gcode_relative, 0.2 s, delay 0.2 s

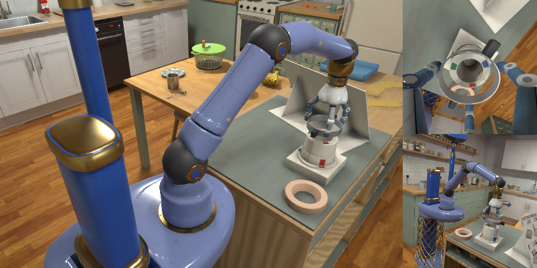R 596 -119 193, 0 0 -100, 0 -100 0, 108, tips 0 -66 147, 54 30 147, -52 29 147. Base. Camera -309 -431 716, 59 60 -55, 71 -71 -1

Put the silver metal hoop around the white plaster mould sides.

G91 G1 X0.1 Y-0.3 Z-1.6 A0.0 B0.0 C0.0 S93.4
